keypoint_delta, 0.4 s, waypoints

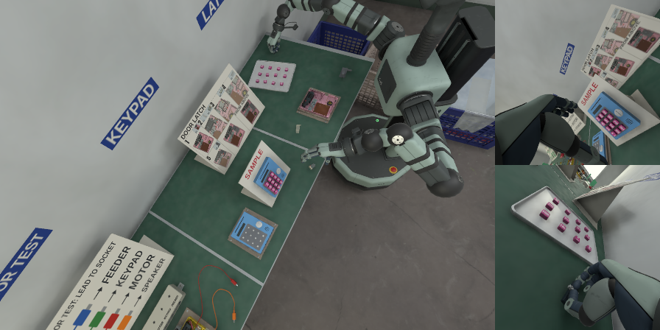R -42 1087 1133, -1 100 0, -70 -1 -71, 0, tips 15 30 90, 17 43 91, 6 37 56, -9 34 50. L 90 857 347, -48 86 -19, 88 46 -15, 81, tips 13 10 103, 18 -89 104, 3 -89 105, -11 -90 102. Base. Camera 1093, -17 91 37, 98 19 0

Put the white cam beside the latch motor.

R500492501499501499500501499t500502499i500498499m500500500r500500500 L500500500 B500500500
